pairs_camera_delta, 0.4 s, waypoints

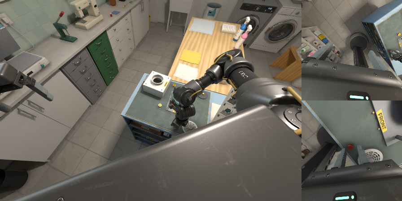R 168 160 706, 0 53 85, 65 -64 40, 34. L -386 6 338, 0 53 85, 94 -29 18, 110. Base. Head -20 58. Camera 743, 0 -53 -85

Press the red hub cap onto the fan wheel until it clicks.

R: position x=-3 y=+13 z=+4 rotation rx=-0.1 ry=+0.0 rz=+0.1 | L: position x=+0 y=+0 z=+0 | base forward=+0 left=+0 turn_left=+0.0 | head pan=+0.1 tilt=+0.0
